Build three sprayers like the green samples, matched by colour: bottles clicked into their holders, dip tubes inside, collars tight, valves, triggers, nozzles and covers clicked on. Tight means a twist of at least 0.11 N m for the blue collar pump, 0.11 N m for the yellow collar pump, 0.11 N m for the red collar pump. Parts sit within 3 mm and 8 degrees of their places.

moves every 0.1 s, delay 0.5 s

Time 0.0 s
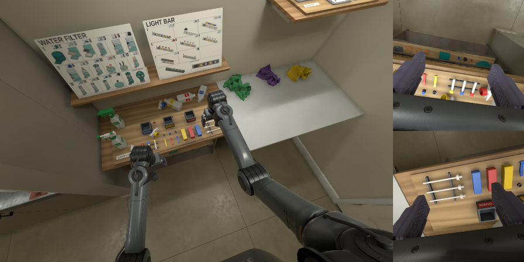C564 R526690355500600500405500470094e556643270 L449698293500600500405500470094e453656204 E482564

hold
R508500495501502500500 L505498493
R520501486502506500500 L514496482
R534503476503511500500 L523494469
R542503471504513499500 L529492461
R546502469505514499500 L531491458
R547502468505514500500 L531491459
R547502468505515500500 L525493466
R547502469505515499500 L519495475
R546502469504514499500 L511497486
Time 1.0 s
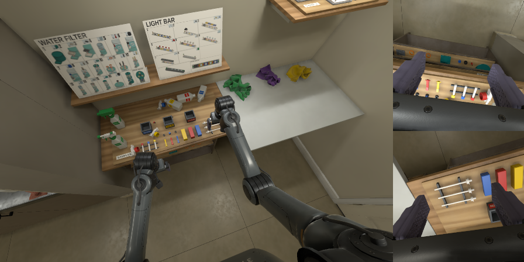C564 R539691346501600505401501484094e564651258 L458696281500600500405500470094e453657192 E482564

R547502469504514499500 L504499495
R546502469505515499500
R547502468505515499500 L500500500
R546502469505514500500
R545502470504513500500
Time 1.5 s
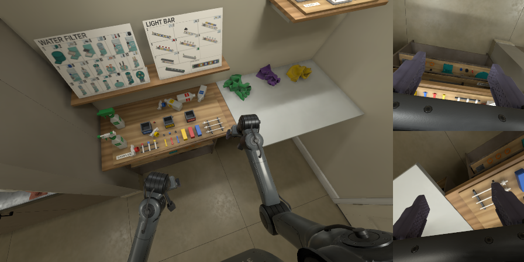C564 R565692329504599514401502511094e577656234 L470692265500600500405500470094e450656179 E482564

R537502474503512499500
R528501482503509499500
R517501490502505499500
R506501496
hold
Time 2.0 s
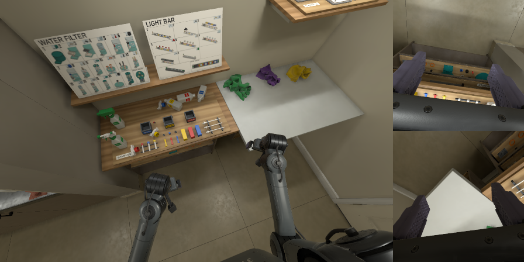C564 R590692311509597521407500538094e578655212 L470692265500600500405500470094e450656179 E482564

hold
hold
hold
R500499500 L500499500
R500494500e500494500 L500494500e501494500
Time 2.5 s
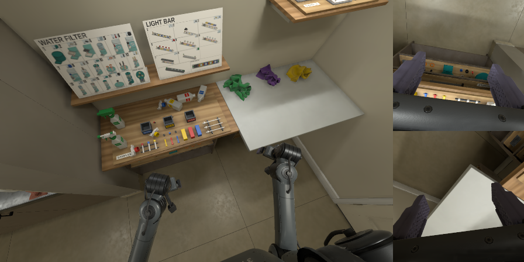C564 R599693306512597523411500546094e576655206 L471692265500600500405500470094e450656179 E482564

R500487500e500486500 L500487500e501486500
R500482500e499481500 L500482500e500481500
R500483500e499482500 L500483500e500482500
R499489500e500488500 L500489500e500488500
hold
hold
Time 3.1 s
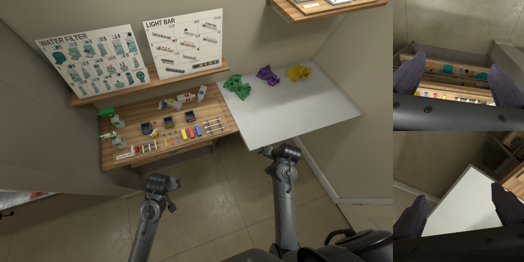C564 R594682307512597523411500545094e572644207 L466682265500600500405500469094e447646179 E482564

hold
hold
hold
B501500502
B504502509
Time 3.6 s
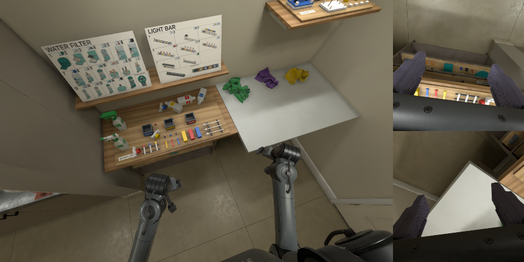C565 R591693305512597523411500546094e569655205 L464692265500600500405500470094e443656178 E482564

B510505521
B515508533
B520510543
R500500500 B524513552
B528515560
B531517567
B533518572
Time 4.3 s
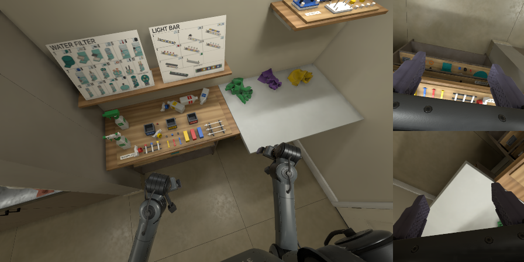C565 R588693308511597523410500544094e566654210 L461692265500600500405500468094e442656178 E482564

B534519575
B534519577
B534519577
B534519575
B532518570
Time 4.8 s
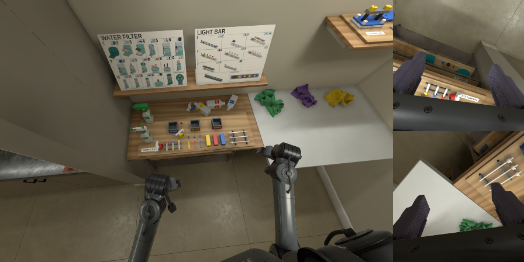C564 R586688313511597523409500541094e568650215 L461687265500600500407500464094e445652177 E482564

B529516565
B526514558
B523512550
B519510540
B513507530
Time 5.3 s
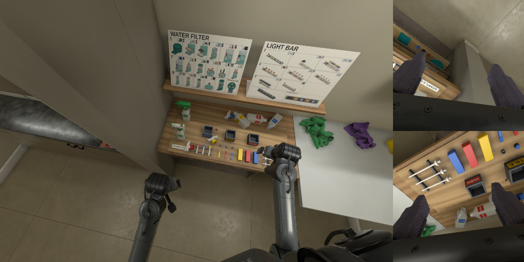C564 R584690313511597523408500540094e566652214 L459689264500600500407500464094e443654176 E482564

B507505519
hold
hold
hold
hold
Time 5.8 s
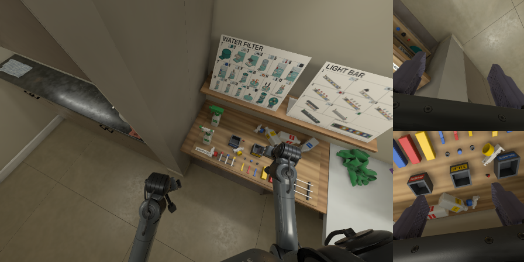C564 R591690305511597523410500543094e572651206 L465689261500600500406500467094e447653174 E482564

hold
hold
E498500
E481500
E452501
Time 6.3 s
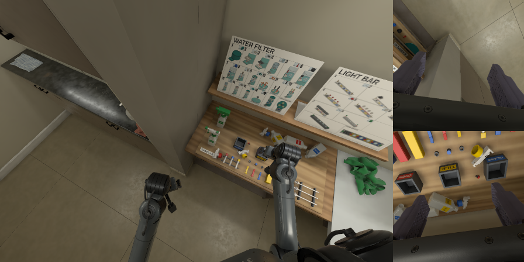C564 R596689303512597523411500546094e573650203 L468688263500600500405500470094e448652177 E482564

E421501
E401501
E399501
E419501
E451501
hold
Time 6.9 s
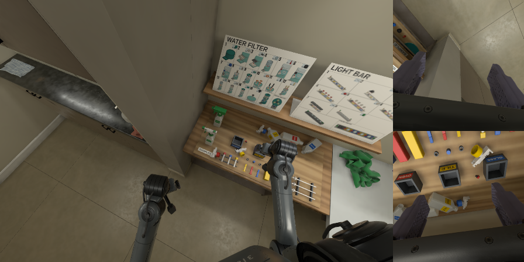C564 R593689307511597523409500542094e575650207 L467688262500600500406500466094e450652175 E476564

hold
hold
hold
hold
hold
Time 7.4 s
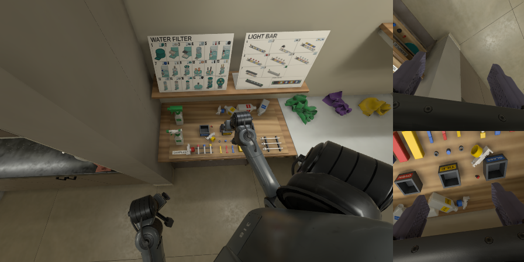C564 R552688342499597526400500495094e582650244 L462687242500600500433500426094e487652157 E451564

R516507500501492495460
R530516500503482490460
R533523499502470485460
R527527500501459483500
R520530502500454483500
R511533500498454485460
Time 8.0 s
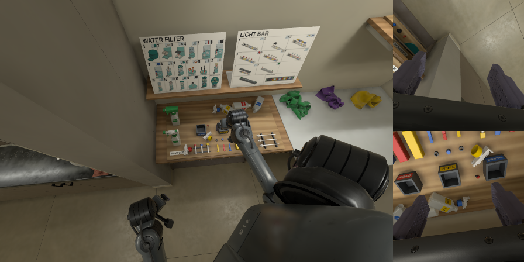C564 R549689344499596526401503485094e583649247 L461687240500600500436500423094e491652157 E450565

R508536501497456489469
R508539501496461494500
R508535500496476499500
R509526500497491503500
R506514500
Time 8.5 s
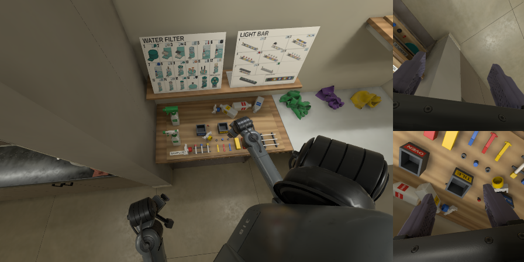C564 R562705344506595530442528424057e590647243 L461687240500600500436500423094e491652157 E450565

hold
R500500499
hold
hold
hold
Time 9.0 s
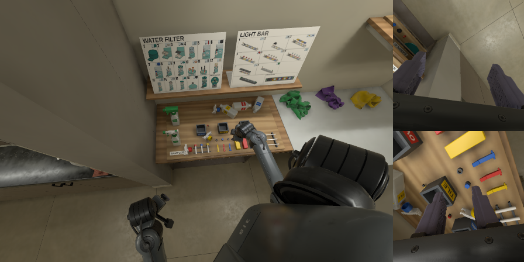C564 R566721345497597526476525406040e587648246 L461687240500600500436500423094e491652157 E450565

R496490511502504501493
R492479523505509502500
R488469533507513504500
R487464538508515504500
R486462540509516504500
R486462540509517505500
R485462540508518506500
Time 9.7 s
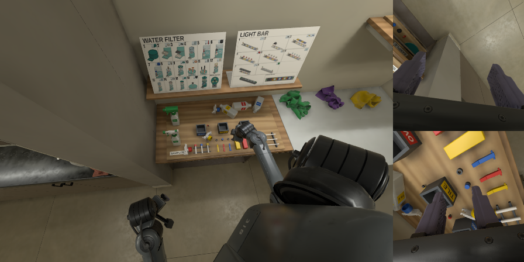C564 R565718347498596528472526408040e586649247 L461687240500600500436500423094e491652157 E450565

R485464541508518506500
R486466540508518506500
R487469537508518506500
R489476530507515505500
R493485521504510503500
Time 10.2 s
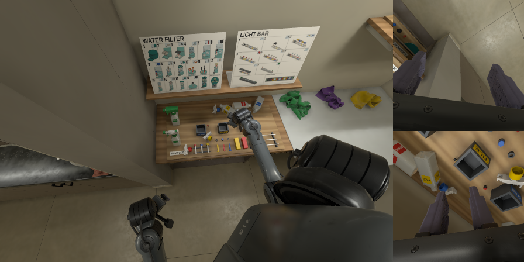C564 R557698368500590543444535425033e583651260 L461687240500600500436500423094e491652157 E450565

R497493511502505502500
hold
hold
hold
hold
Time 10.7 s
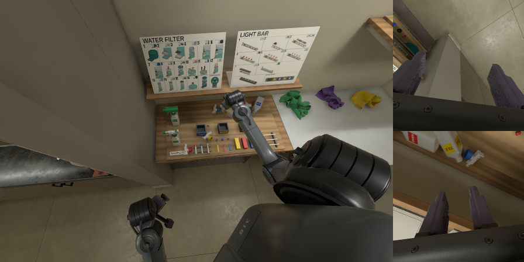C564 R550682387506584554420537452033e586648279 L461687240500600500436500423094e491652157 E450565

R500503500 L500503500
R500508500e502507501 L500508500e500508500
R500513499e502514501 L500513500e500515500
R500517499e500519501 L500517500e500519500
R499521500e499520500 L500521500e500520500
R500526500e499521500 L500526500e500521499
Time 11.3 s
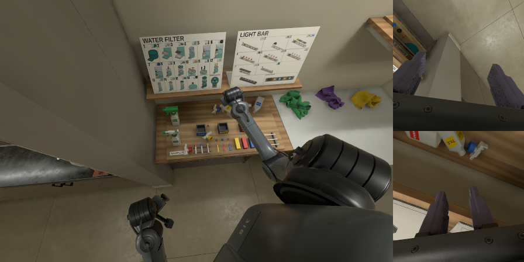C564 R550681389507584555419536455033e586648279 L461687240500600500436500423094e491652157 E450565

R500525500e500521500 L500525500e500521499
R500522500e500521500 L500521500e500521500
R500520500e500521501 L500519500e500521500
R500521500e500521500 L500522500e500521500
R500520500e500521501 L500521500e500521500
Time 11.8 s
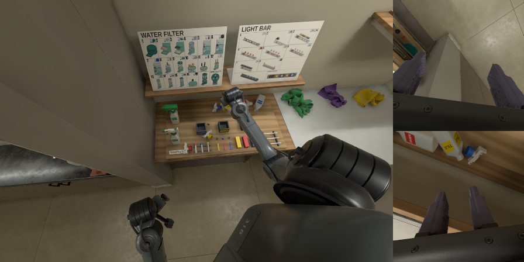C564 R550684392507584555418536455033e587652282 L461691243500600500436500423094e491656159 E450565

R500520500e500521501 L500520500e500521500
R500521500e500521500 L500520500e500521500
R500522500e499521500 L500521500e500521500
R500521500e499521500 L500522500e500521500
R500520500e500520501 L500521500e500521500
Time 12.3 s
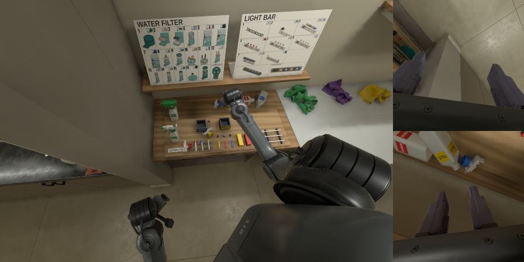C565 R544683390507584554418536455033e580650279 L454690242500600500436500423094e483654158 E450565

R500520500e500520501 L500520500e500520500
R500520500e500520501 L500519500e500520500
R500520500e500520500 L500520500e500520500
R500520500e500520500 L500520500e500520500
R500519500e500520500 L500520500e500520500
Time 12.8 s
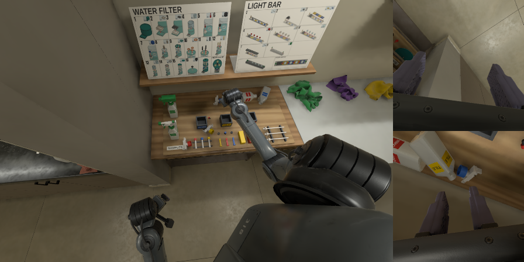C564 R547685392507584554418536455033e584652281 L458691243500600500436500423094e488655159 E450565

R500519500e500520501 L500519500e500520500
R500518500e500520501 L500518500e500520501
R500514500e500520501 L500514500e500520501
R500509500e500515501 L500509500e499515501
Re500506501
